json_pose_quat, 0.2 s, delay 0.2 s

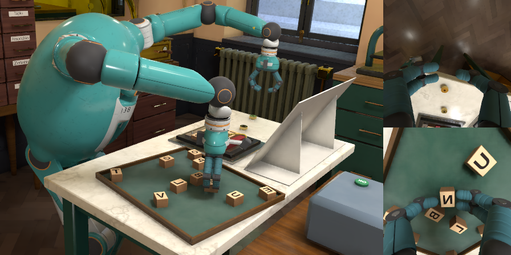R 523 -370 25, 0 1 -100, 14 -99 -1, 30, tips 0 -24 129, 12 23 130, -12 23 130. L 557 366 80, 0 0 -100, 99 -13 -1, 28, tips 0 23 130, 12 -22 131, -12 -22 131. Base. Camera 705 -1323 523, -23 91 -34, 96 27 6
{"right": {"position": [0.523, -0.370, 0.025], "rotation": [0.003, -0.997, -0.072, -0.001], "gripper": 0.030, "thumb": [0.000, -0.024, 0.129], "index": [0.012, 0.023, 0.130], "middle": [-0.012, 0.023, 0.130]}, "left": {"position": [0.557, 0.366, 0.080], "rotation": [0.003, -0.752, -0.659, 0.001], "gripper": 0.028, "thumb": [0.000, 0.023, 0.130], "index": [0.012, -0.022, 0.131], "middle": [-0.012, -0.022, 0.131]}, "base": [0.000, 0.000, 0.000]}

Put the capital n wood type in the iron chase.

{"right": {"position": [0.523, -0.371, 0.025], "gripper": 0.016, "thumb": [0.000, -0.018, 0.129], "index": [0.012, 0.014, 0.130], "middle": [-0.012, 0.014, 0.130]}, "left": {"thumb": [0.000, 0.024, 0.130]}}
